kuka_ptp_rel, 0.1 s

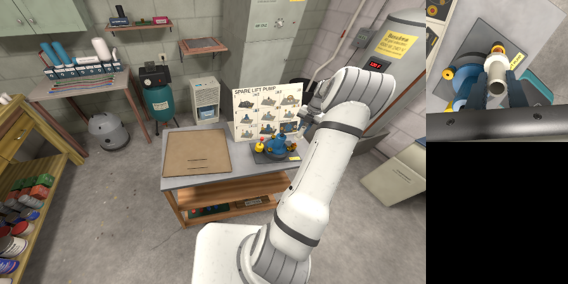R joints 26 40 80 0 60 -166, 619 -278 178, 0 0 -100, -65 -76 0, 24. Torso joints 500. Base. Camera 3 154 730, 67 4 -74, 6 -100 0

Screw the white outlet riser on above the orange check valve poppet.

PTP_REL {A1 0.06, A2 0.71, A3 0.33, A4 0.01, A5 -1.04, A6 -0.07}
GRIP(19.2)
